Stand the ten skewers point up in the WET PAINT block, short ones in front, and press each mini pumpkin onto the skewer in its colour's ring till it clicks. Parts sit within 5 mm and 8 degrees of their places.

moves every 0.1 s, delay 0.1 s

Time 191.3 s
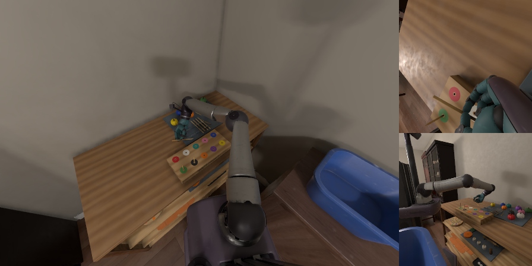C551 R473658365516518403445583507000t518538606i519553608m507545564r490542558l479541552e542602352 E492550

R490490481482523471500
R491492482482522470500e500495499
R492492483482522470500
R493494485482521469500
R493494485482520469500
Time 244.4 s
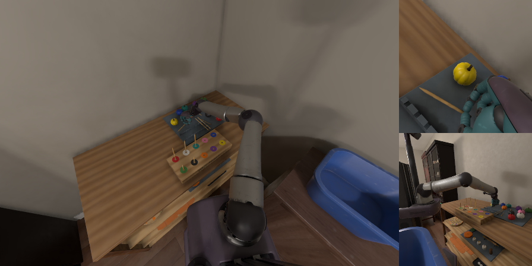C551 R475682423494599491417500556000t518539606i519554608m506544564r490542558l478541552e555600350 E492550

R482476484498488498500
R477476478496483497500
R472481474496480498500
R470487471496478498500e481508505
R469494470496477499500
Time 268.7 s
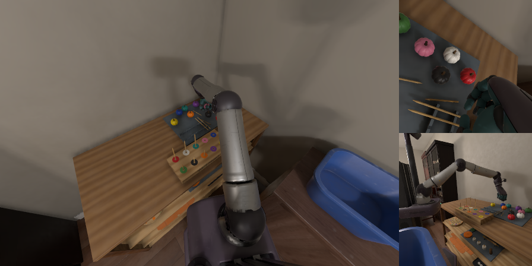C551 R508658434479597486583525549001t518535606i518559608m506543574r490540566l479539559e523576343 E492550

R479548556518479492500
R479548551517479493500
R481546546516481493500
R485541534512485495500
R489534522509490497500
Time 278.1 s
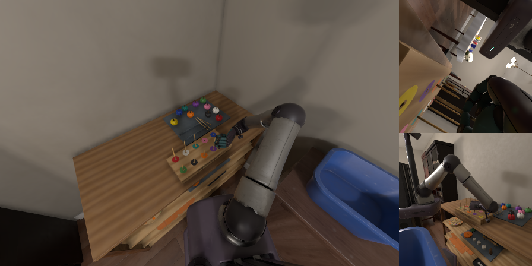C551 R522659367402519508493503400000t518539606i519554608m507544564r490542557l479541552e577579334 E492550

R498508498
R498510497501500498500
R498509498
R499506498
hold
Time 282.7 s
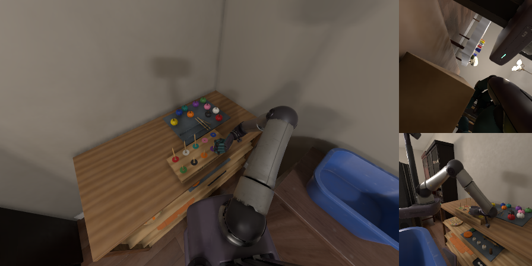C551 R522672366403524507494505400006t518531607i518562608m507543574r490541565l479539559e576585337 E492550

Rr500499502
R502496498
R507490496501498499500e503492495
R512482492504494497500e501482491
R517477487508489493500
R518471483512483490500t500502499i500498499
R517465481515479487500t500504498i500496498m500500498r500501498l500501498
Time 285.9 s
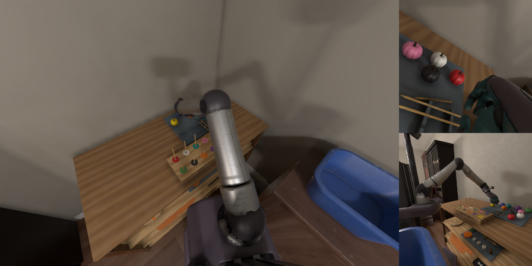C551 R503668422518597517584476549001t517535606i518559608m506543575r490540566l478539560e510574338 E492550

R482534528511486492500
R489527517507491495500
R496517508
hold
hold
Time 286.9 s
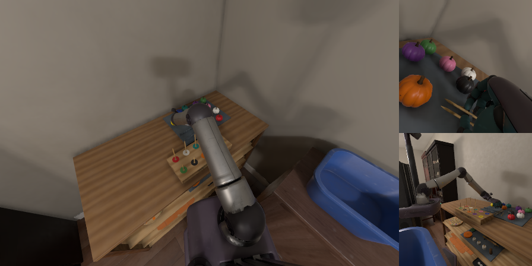C551 R497680432523592532572462558001t517535606i518559608m506543575r490540566l478539560e502585341 E492550

R507515504
R506515504
R505512503
R504510502e503511505
R503507502
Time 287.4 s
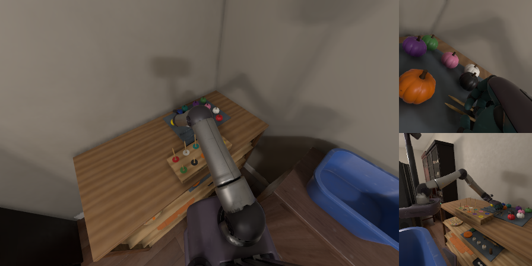C551 R499685434522592531572463558001t517535606i518559608m506543575r490540566l478539560e502589342 E492550

hold
hold
hold
Rt500504500i500495500
hold
hold
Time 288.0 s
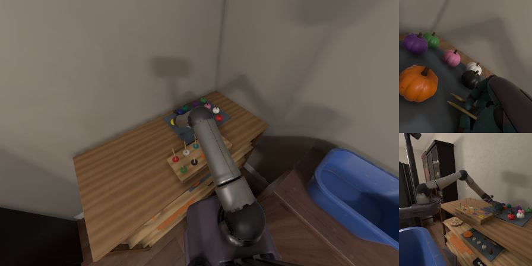C551 R499686435522592531572463558000t517537606i518557608m506543575r490540566l478539560e503590343 E492550

Ri501495500
Rt501499499i501498499m500501499r500500499l501500499
Rt501501498i501497498m500500497r500500497l501500497
hold
R501496499t500504499i500497499m500500497r500500497l500500497
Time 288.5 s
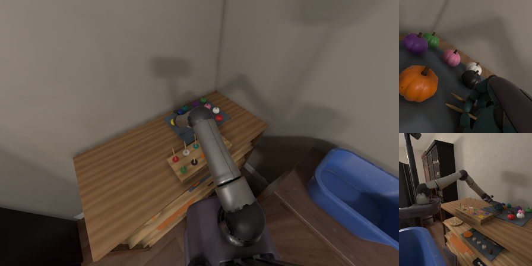C551 R499686435522592532572463558000t518537605i519554607m506543573r490540564l479539558e503590343 E492550

R501493499m500500497r500500497l500500498
R501488499m500500497r500500497l500500498
R501484499m500500497r500500497l500501498
R501481499i501496498m500500497l500501498
R501481499m500500497r500501498l500501498
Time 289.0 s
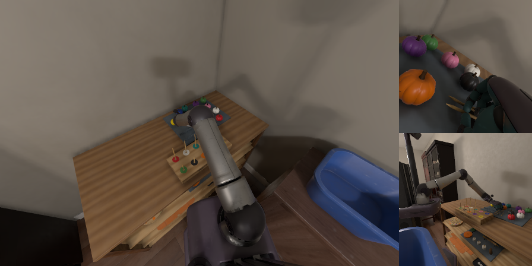C551 R499683434522592532572463558000t517538606i519554608m506543568r490540560l479540555e504587342 E492550

R501486499
Rt501504498m500501498l500501498
Rr499501499
hold
hold
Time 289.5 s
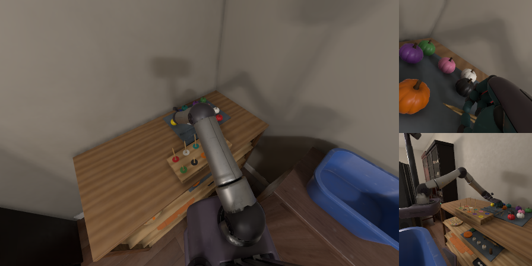C551 R499679434522592531572463558000t517538606i519553608m506544565r490541558l478541552e504585341 E492550

hold
hold
R502499499
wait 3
R501487498
R502474497
R502454494501500501500
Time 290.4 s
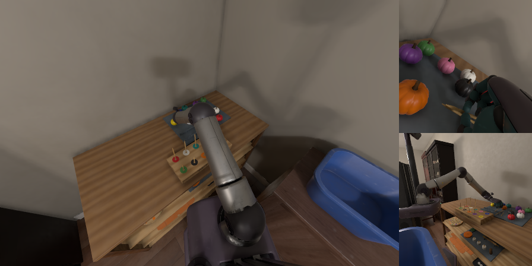C551 R499676434522592532572463558000t517538606i519553608m506544565r490541558l478541552e505583340 E492550

R503442491501500502500e515458483
R504431488502498505500
R505426485503496508500
R506424483504494512500
R507424480506493515500
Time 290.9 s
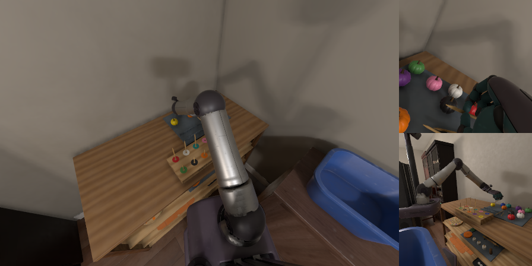C551 R500651430514592535573466560000t517538606i519553608m506544565r490541558l478541552e512562331 E492550

R507425478507492518500e539442452
R508426476507491520500
R509427474508490521500
R510429472509490523500
R510433469510489525500
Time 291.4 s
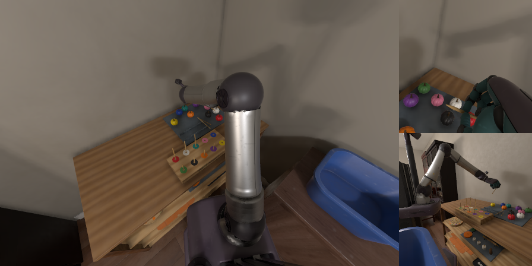C551 R502622421485588545572479566000t517538606i519553608m506544565r490541558l478541552e527541309 E492550

R511439467511488527500
R511449465511486528500
R511459466511487528500
R509473472509489523500
R506486479506492518500
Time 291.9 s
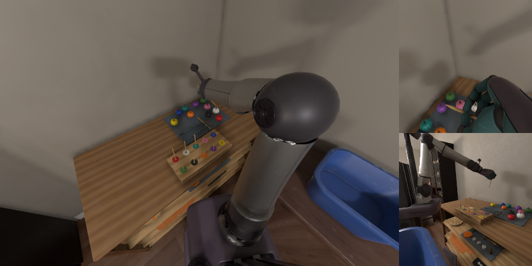C551 R504601409448569551565494575000t517538606i520553608m506544565r490541558l478541552e536531285 E492550

R503497483503493513500e492497482
R503499486503494511500e487498486
R504497488505495510500e488499489
R505495489506496511500
R507501484507494515500
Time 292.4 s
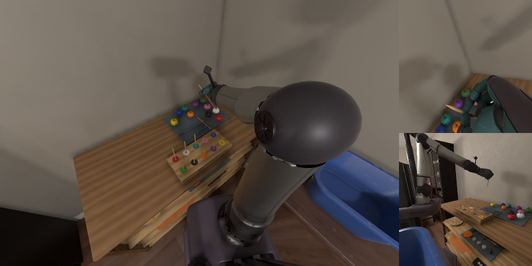C551 R505599404433556549559500580000t517538606i519553608m506544565r490541558l478541552e533530279 E492550

R508510478509491521500
R509523473510488526500
R509533471511487529500
R508545472512486529500
R507555473512486530500
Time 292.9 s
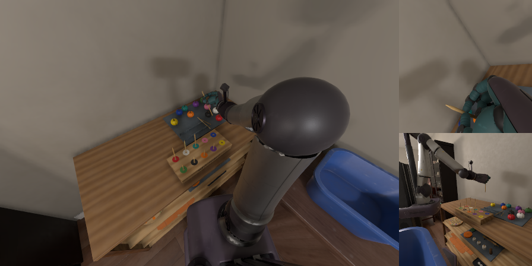C551 R506607395413525543546507589000t517538606i520553608m506544565r490541558l478541552e533532288 E492550

R507564476512487529500
R506569478511488528500
R505565482510490524500
R504558486508491520500
R503547490506493515500
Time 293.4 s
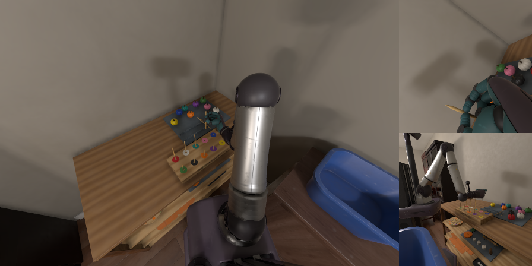C551 R508631386405487530529507595000t517538606i520553608m506544565r490541558l478541552e538553327 E492550

R502537493504495511500
R501530495503497507500
R500525496
R500518497
hold
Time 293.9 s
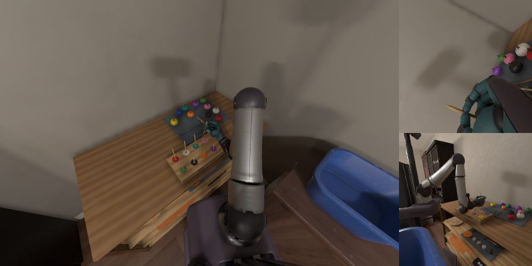C551 R508643384406477525524506597000t517538606i520553608m506544565r490541558l478541552e542570340 E492550

hold
hold
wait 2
R500499499498499498500
R500498499496499496500
R500498499493499493500
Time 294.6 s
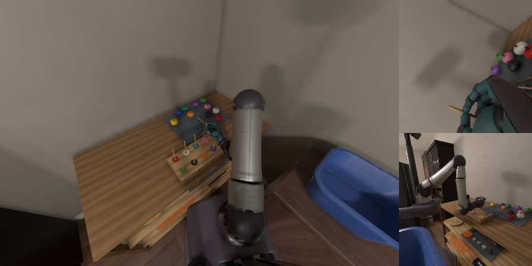C551 R508644384406478524524506597000t517538606i520553608m506544565r490541558l478541552e542569340 E492550

R499498499491499491500
R499502499492499492500
R499507499493499494500t502504498r500501499
R500510499496499496500
R500510500
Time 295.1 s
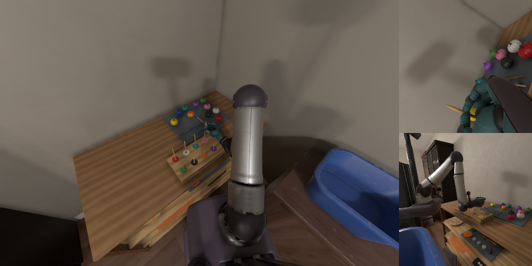C551 R508645384404489525523514596000t518538606i520553608m506544565r490542557l478541552e540564336 E492550

hold
R500503499
hold
hold
hold
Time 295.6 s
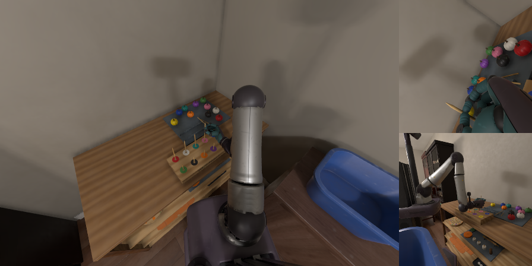C551 R508648384403491524523515596000t519539606i520553608m506544565r490542557l478541552e540565337 E492550

hold
R501499499503501500500
R502499499506501499500
R502499499509501499500
R503499499510502499500
R502500499509501500500
R502500499508501500500
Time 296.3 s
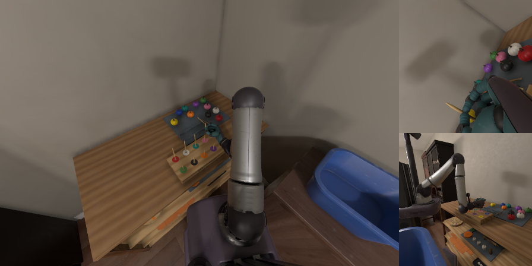C551 R508647384404490525525504597000t519539606i520553608m506544565r490542557l478541552e541568339 E492550

hold
hold
R500500499
Re496501501
hold
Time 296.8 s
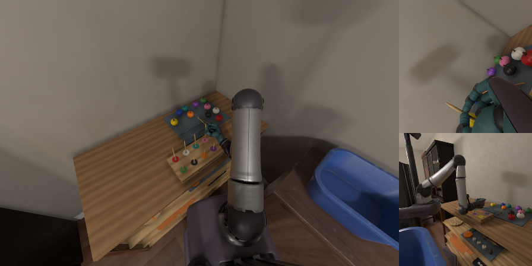C551 R509648384404488525525500597000t519539606i520553608m506544565r490542557l478541552e541570340 E492550

hold
hold
R501502500
R501504500
R501505500
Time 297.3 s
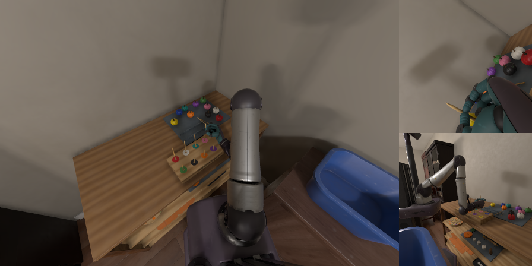C551 R508648384404489525525500597000t519539606i520553608m506544565r490542557l478541552e540571341 E492550

hold
hold
Rt500503499
hold
hold
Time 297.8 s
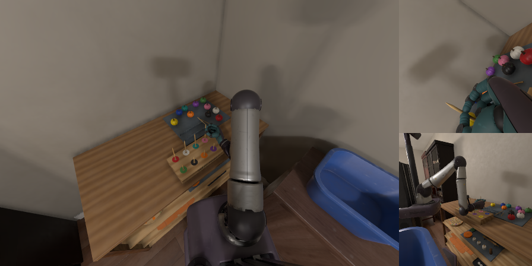C551 R509649384404488525525500597000t519539606i520553608m506544565r490542557l478541552e540572341 E492550

R500504498
R500510498
R500514498
R500516499
R500516499
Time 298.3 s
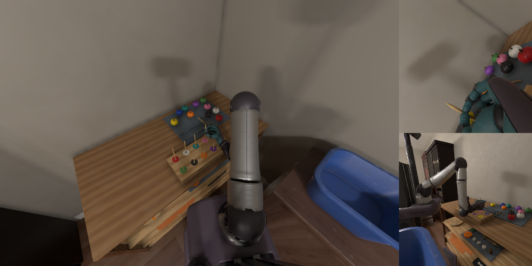C551 R508653384404488525525500597000t519539606i520553608m506544565r490542557l478541552e541575343 E492550

R500515499
R500510499
hold
hold
R500500499
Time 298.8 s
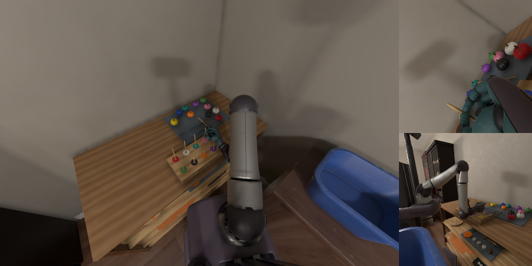C551 R508657384404488525525500597000t519539606i520553608m506544565r490542557l478541552e541579345 E492550

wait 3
Rt499502499
Rt500501500i500499500
Rt500499500i500501500
Rt500496500i500503500
Rt500494500i499506500
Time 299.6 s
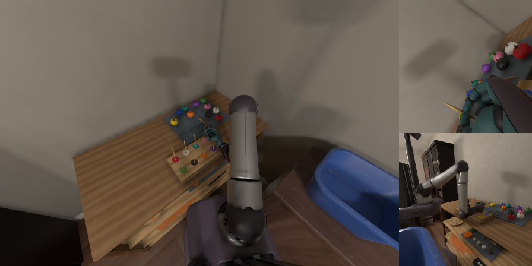C551 R508657384404488525525500597000t518538606i519554608m506544565r490542557l478541552e541579345 E492550

Rt500494501i499509500m500499504r500499504l500500502
Rm500500506l500500503
Rt499498500m500499507l500499503
Ri499501500m500500505r500500502l501497504
Rm500500503r500500502
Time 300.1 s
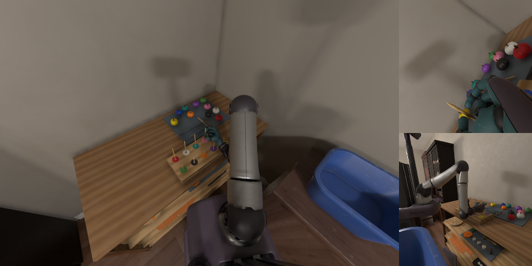C551 R508657384404488525525500597006t518532606i518563608m506543572r490541561l478540555e541579345 E492550

Rm500500502r500500502l501499504
Rr500500502l500500502
Rr500500502
Rr500500502l500500501
hold
R504494499r500499501
R509485499r500499501
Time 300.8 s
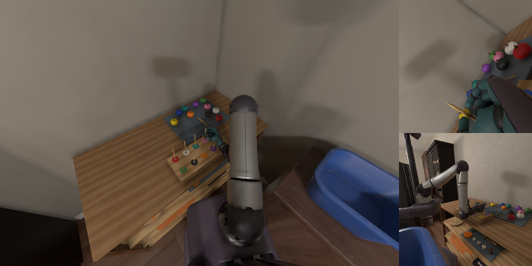C551 R508657384404488525525500597006t518532606i518563608m506543574r490541565l478539559e541579345 E492550

R514470502500501498500t500501500i500498500
R515456507498502496500t500504499i500496499m500500498r500500498l501501498e496451472
R512449514495503491500t500501500i500499499m500501500r501500500l501500500e488437459
R507450519491505486500t500503499i500497498m500500499r500500499l500500499e480432449
R503458523489506482500t500499500i500499500m500500502r500500501l500500501e476436444
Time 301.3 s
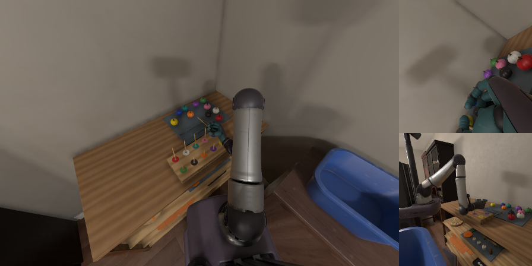C551 R513644387404495527527502596003t518534606i518561607m506544573r490540565l479539559e539561334 E492550

R500467526487508480500t500501499i500497499m500500499r499500499l500500499
R498476527487508480500t500501499i500497499m500500497r500500497l501500497
R496484529487508479500t500501501i500500501m500500501r500500501l500500501
R495492529487508479500t500500501i500500501m500500502r500500501l500500501
R493499530486508479500t500498501i500502501r500500503l500500502
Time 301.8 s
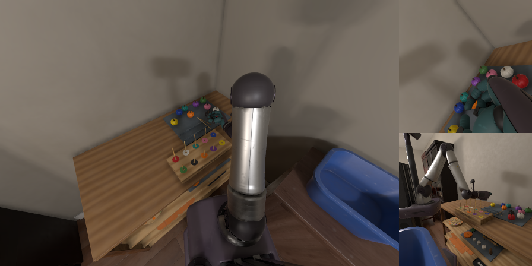C551 R512634398409525534537509592001t518535605i518558607m507543572r490540564l479539558e531544315 E492550

R493506530486509479500t500500501i500500501r500500501
R492511531487509479500
R491515531487509479500
R490520531487508478500
R490524530486508478500
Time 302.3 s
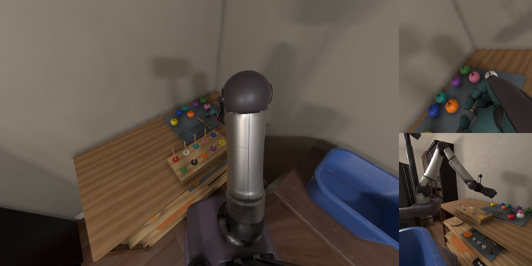C551 R510639411425555536550513585001t518535607i518559608m507543574r490540566l479539559e524542312 E492550

R490528530486508478500
R491531530487508479500
R492532530487508479500
R492534529488509479500
R492535528487509479500
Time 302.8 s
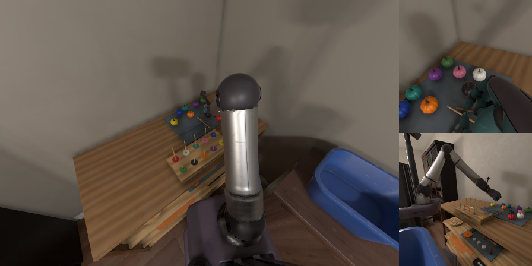C551 R506652423448581529562512577001t518535607i518559608m507543574r490540566l479539559e527549322 E492550

R491537526487508479500e495541541
R491539525486508479500
R492540523487508479500
R493539520487508480500
R494536516489507482500
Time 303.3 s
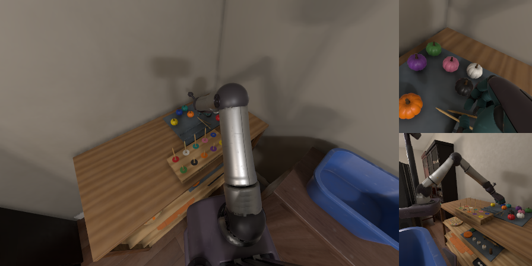C551 R504668433477596517573505568001t518535607i518559608m507543574r490540566l479539559e522567337 E492550

R495532512491505486500
R497524508494503491500
R499514504497502495500
hold
hold
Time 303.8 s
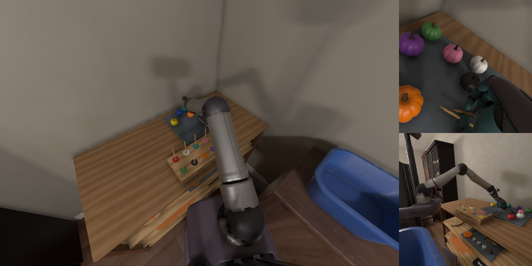C551 R503679437493599508577500563001t518535607i518559608m507543574r490540566l479539559e516580343 E492550

hold
hold
R501506500
R501512500
R501516501
R501515501
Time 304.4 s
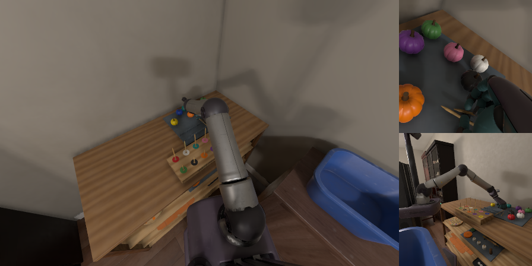C551 R503681437493599508578500563001t518535607i518559608m507543574r490540566l479539559e515583344 E492550

R501513500
R500512500
hold
R500504500
hold
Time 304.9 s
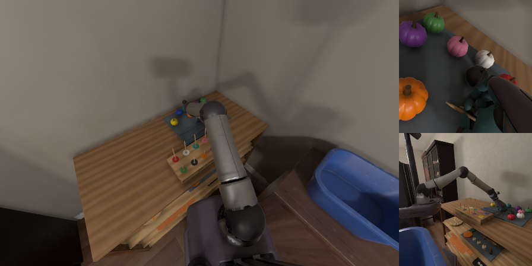C551 R503686437494599508578500563001t518535607i518559608m507543574r490540566l479539559e515586345 E492550

hold
Rt500505500i501494500
hold
Ri501494499
Rt500498499i500499499
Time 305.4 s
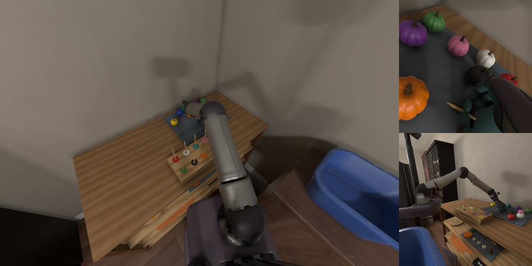C551 R503686437494599508578500563000t518538607i519555609m507543574r490540566l479539559e514586345 E492550

Rt500500498i500497498m500500499r500500499l500500499
Rt500502497i500496497m500500497r500500497l501500497
R501498499t501504498
R501496499m500500497r500500497
R501493499m500500497r500500497l500500498
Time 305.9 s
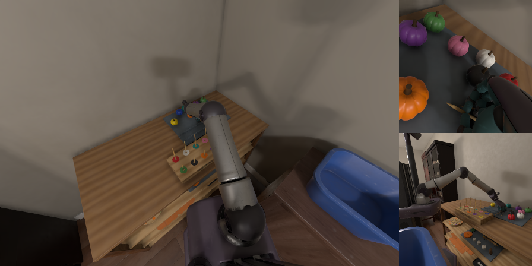C551 R503686437493599508578500563000t518537606i519553607m507543571r490540563l479539556e515586345 E492550

R501488499t500503499m500500497l500500498
R501485499m500500497r500500497l500501498
R501482499m500500497l500501498e506491498
R501481499
R501486499i501497499m500501498r500501498l500501499
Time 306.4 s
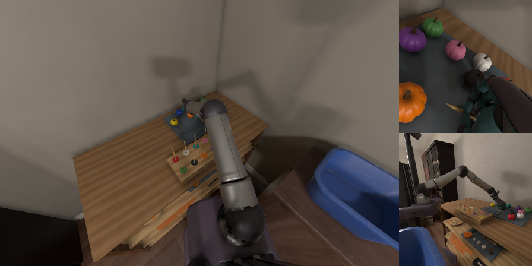C551 R502681437493599508578500563000t517538606i519553607m507544566r490540559l479540553e516582344 E492550

hold
hold
R501498499m500500499r499501499l500501499
hold
hold
R500493499502499503500
